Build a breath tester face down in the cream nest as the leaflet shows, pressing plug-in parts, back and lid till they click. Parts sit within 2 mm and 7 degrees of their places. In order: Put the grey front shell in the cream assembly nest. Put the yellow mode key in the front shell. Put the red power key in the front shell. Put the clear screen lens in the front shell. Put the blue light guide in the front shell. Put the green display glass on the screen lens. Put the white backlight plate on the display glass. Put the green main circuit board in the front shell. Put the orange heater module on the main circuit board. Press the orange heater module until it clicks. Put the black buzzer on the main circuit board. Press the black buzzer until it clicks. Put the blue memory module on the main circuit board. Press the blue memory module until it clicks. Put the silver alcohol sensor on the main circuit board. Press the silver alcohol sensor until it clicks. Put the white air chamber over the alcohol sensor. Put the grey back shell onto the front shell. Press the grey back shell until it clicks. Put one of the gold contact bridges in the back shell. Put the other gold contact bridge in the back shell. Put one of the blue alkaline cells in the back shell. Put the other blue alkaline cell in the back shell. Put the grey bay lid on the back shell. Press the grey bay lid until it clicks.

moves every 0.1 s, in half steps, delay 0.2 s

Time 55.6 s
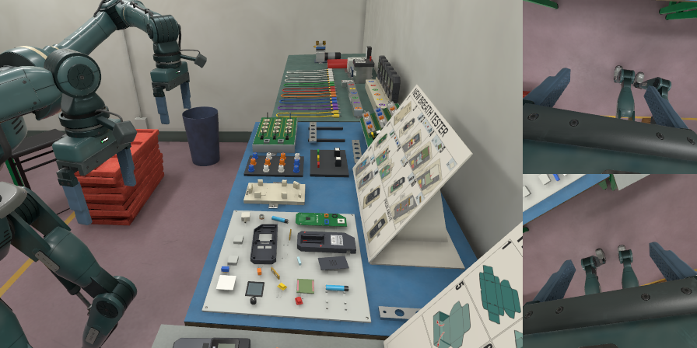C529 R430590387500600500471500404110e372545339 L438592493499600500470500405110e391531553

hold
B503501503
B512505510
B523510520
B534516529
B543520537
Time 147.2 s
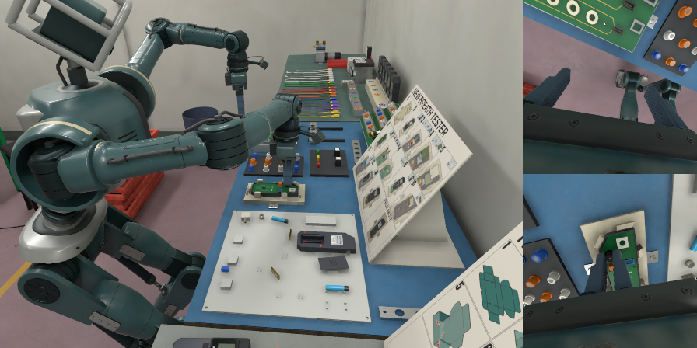C529 R509638478500600500489500401011e478575410 L477612556499600500507500400110e410553591

hold
hold
R500500500500502500506
hold
R500500500500500500500
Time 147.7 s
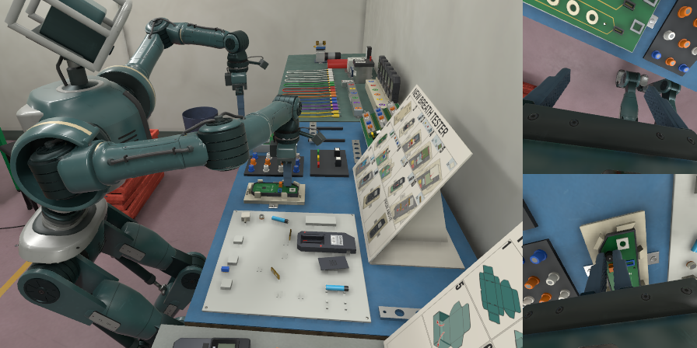C529 R509638478500600500489500401011e478576410 L477612556499600500507500400110e410553591

hold
hold
R500496500
R500492500
R500490500
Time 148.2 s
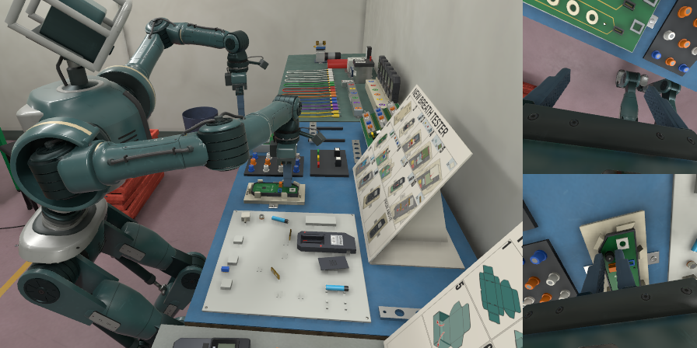C529 R509639478500600500489500401017e478576410 L477612556499600500507500400110e410553591

R500490500
hold
hold
hold
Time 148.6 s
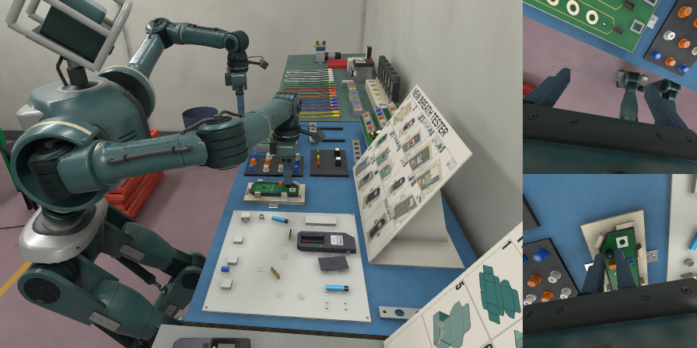C529 R509637478500600500489500401017e478575410 L477612556499600500507500400110e410553591

R500500500500500500483
hold
hold
hold
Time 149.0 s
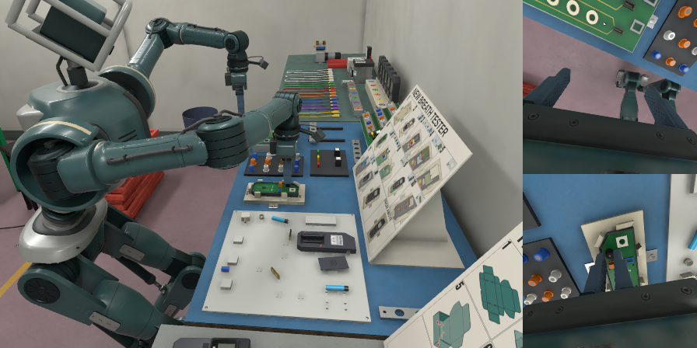C529 R509636478500600500489500401008e478575410 L477612556499600500507500400110e410553591

R500506500
R500516500
R500526500
R500532500
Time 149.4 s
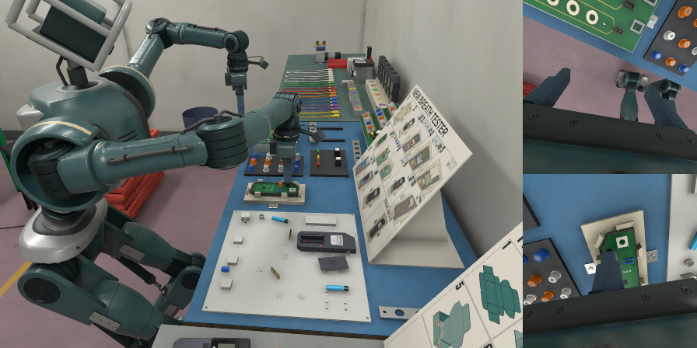C529 R509637478500600500489500401000e478575410 L477612556499600500507500400110e410553591

R499540499
R499544499
R499548499
hold
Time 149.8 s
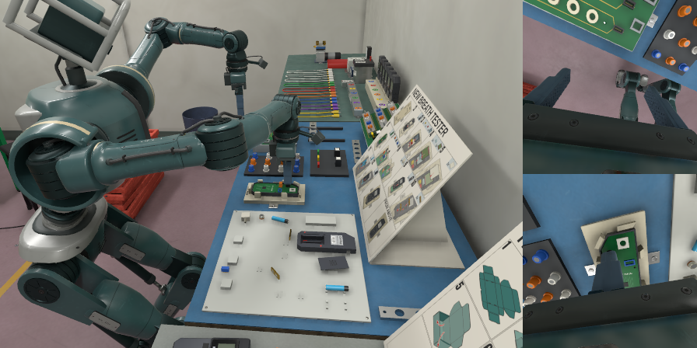C529 R509638478501600500489501401000e478576410 L476612555500600500507500400110e410553591

hold
R499526499
R500504497e499492501
R506486497
R511472497
R508476500
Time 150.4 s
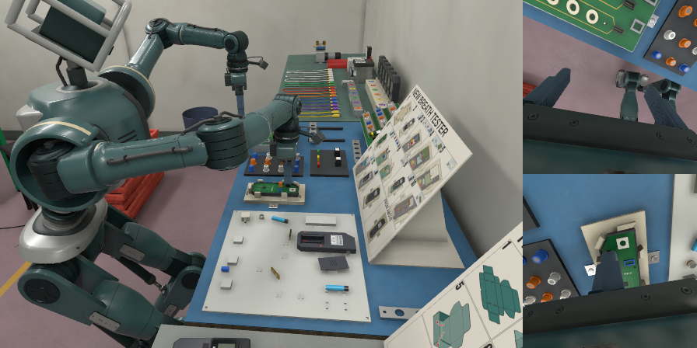C529 R509638478500600500489500401000e478575410 L477613556499600500507500400110e410553591

hold
hold
hold
R493494484500500500516
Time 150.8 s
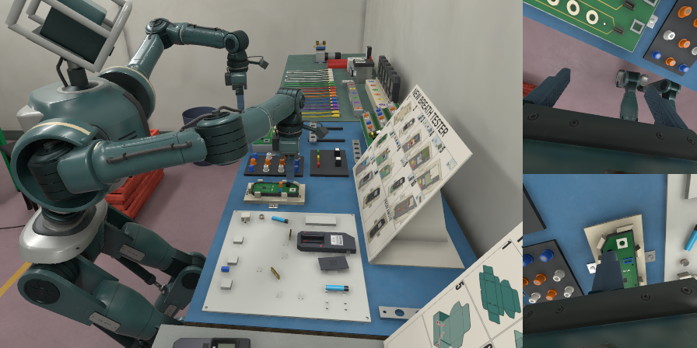C529 R511634478500600500489499401000e477573411 L477612556499600500507500400110e410553591

R483490466
R475490446
R468492428
R458496409
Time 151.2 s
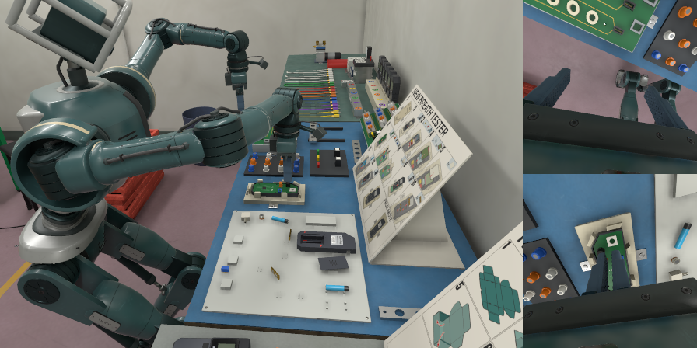C529 R508633473500600500489500401013e477572406 L477612556499600500507500400110e410553591

R451498397
R449498390
R448500388
R448502388e442498391
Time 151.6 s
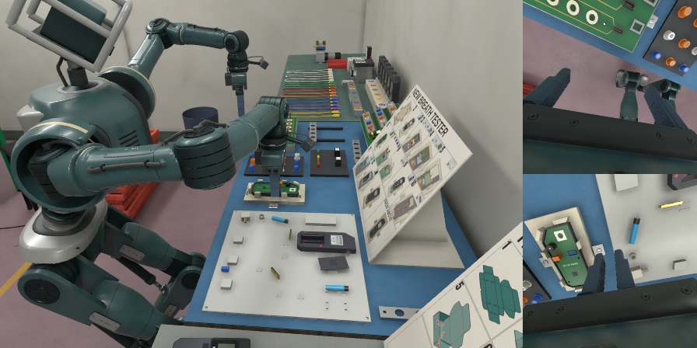C529 R499632452501600500489500401016e473570385 L477612556499600500507500400110e410553591

R448502388e434502397
R448504388e425512402
R449508392e418518409
R455510401500500503500e415518421
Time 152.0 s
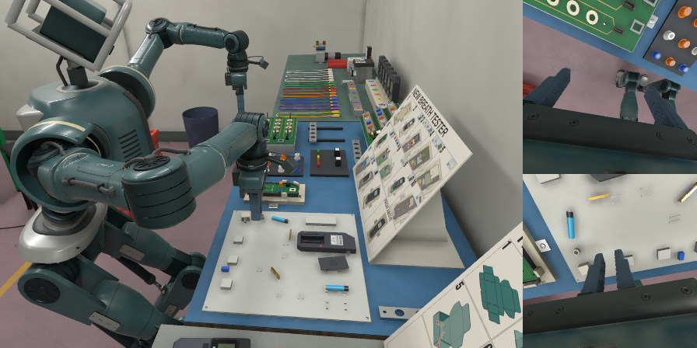C529 R488632428501600500489500401016e461570361 L477612556499600500507500400110e410553591

R461512412
R466516429
R473518445
R483520463
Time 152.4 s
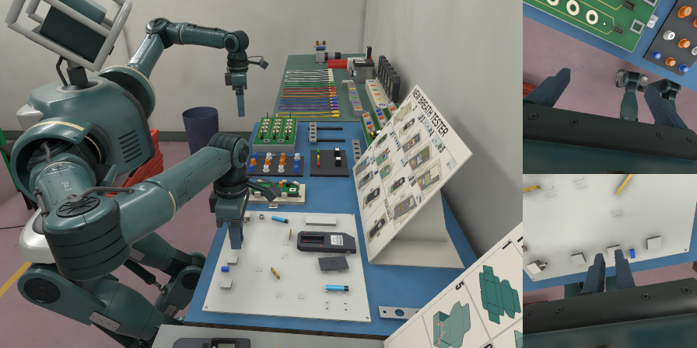C529 R478634407500600500489500401016e442575343 L477612556499600500507500400110e410553591

R492520480
R497512492
R499504499
hold
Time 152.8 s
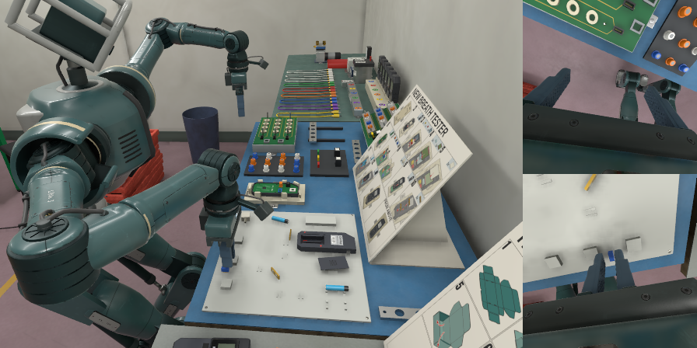C529 R475638400499600500489500401016e434578338 L477612556499600500507500400110e410553591

hold
R492510500
R484520501500502500500
R489522500
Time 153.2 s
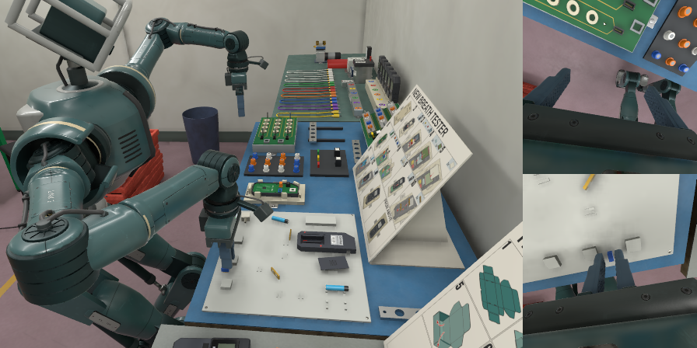C529 R475638400499600500489500401016e433579337 L477612556499600500507500400110e410553591

R496516499
R500512500
R500508500
hold
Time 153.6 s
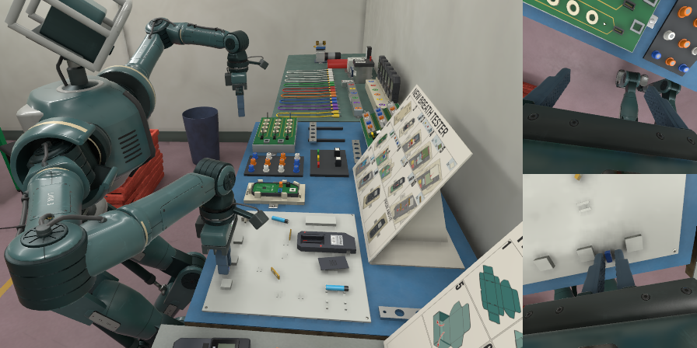C529 R473642400499600500488500401016e432580337 L477612556499600500507500400110e410553591

hold
hold
R500500500499500499492
hold
hold
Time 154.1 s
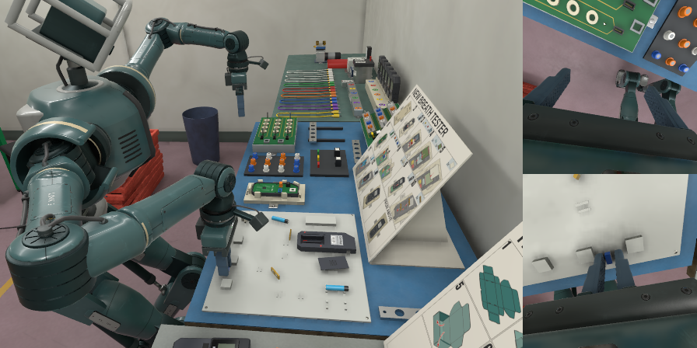C529 R473643400500600500488500401016e433580337 L477612556499600500507500400110e410553591

hold
R500500500500500500497
hold
hold
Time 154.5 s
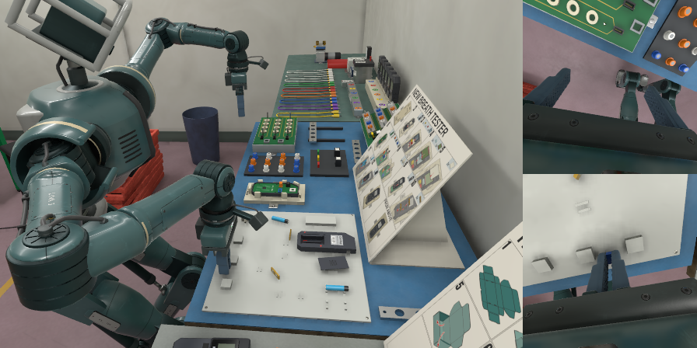C529 R473643400500600499488499401008e433580337 L477612556499600500507500400110e410553591

R500484500
R503466506501504501500
R513462530501522501500
R525466557500542500500
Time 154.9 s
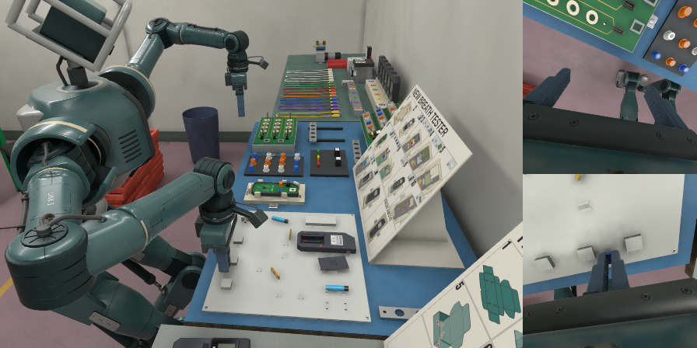C529 R473641400500600499487499401007e432580337 L477612556499600500507500400110e410553591

R535476581500554500500e582468554
R542482596500560500500e593464574
R546488603500562500500e590468582
R546492606501562499500
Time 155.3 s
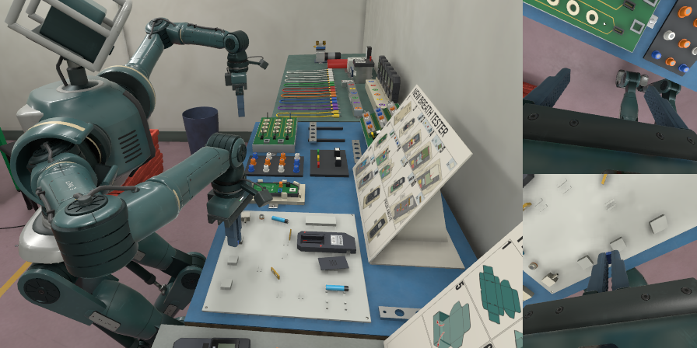C529 R479634414499600500456499410007e444575344 L477612556499600500507500400110e410553591

R546494606501562499500
R545498608500562500500
R546500606500562500500
R546500603501560499500
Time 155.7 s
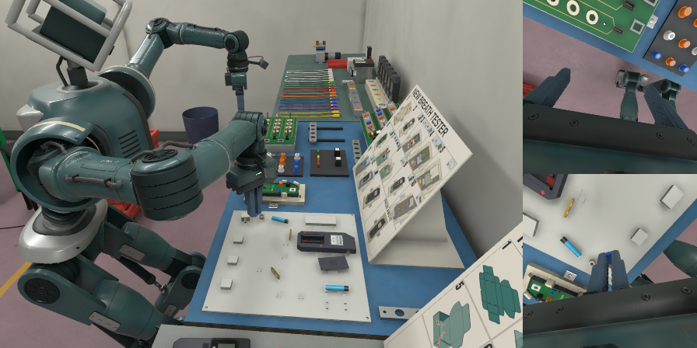C529 R489632438499600500420499440007e463569364 L477612556499600500507500400110e410553591

R541502595501558499500e534492599
R537504585501554499500
R534506571500546497500
R528508557500540497500
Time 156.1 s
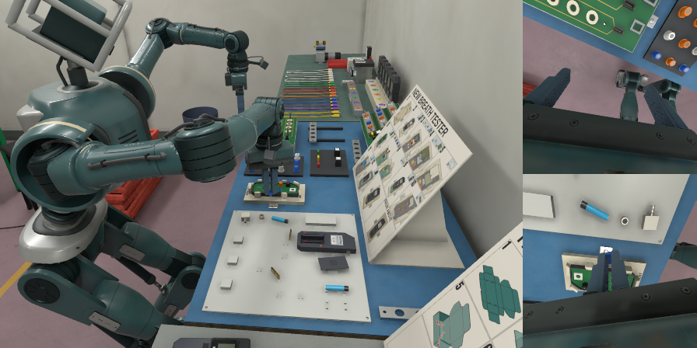C529 R498633460499600499402499481007e474568387 L477612556499600500507500400110e410553591

R520512540501532499500
R511516523501520499500
R504514510500510500500
R503508503
